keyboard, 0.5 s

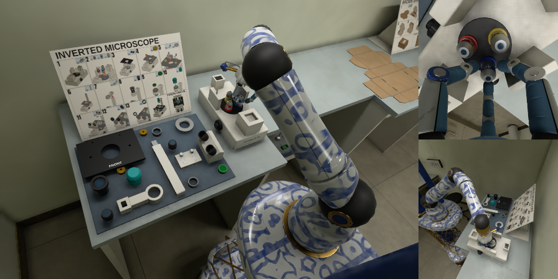R 211 643 721, 0 100 0, 70 0 72, 33, tips 0 -24 146, 22 12 147, -21 13 147. Base. Camera 754, 11 78 62, 99 -14 0

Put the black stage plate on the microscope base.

> r27 s1
